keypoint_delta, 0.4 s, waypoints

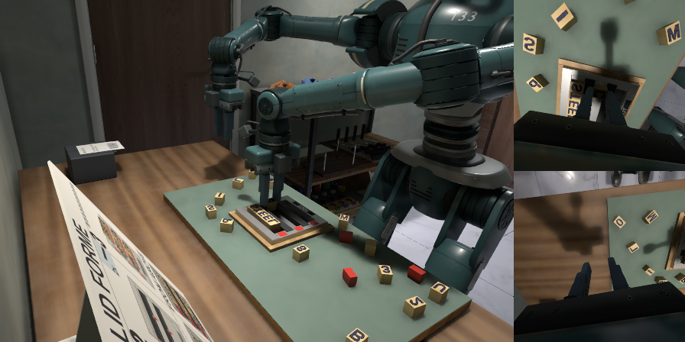R -78 282 925, -1 100 1, 65 1 -76, 32. L 43 362 715, -1 100 0, 84 1 55, 23. Base. Camera 423, 1 39 92, 100 -4 0

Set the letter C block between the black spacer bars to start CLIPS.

L500506500492500495507500505
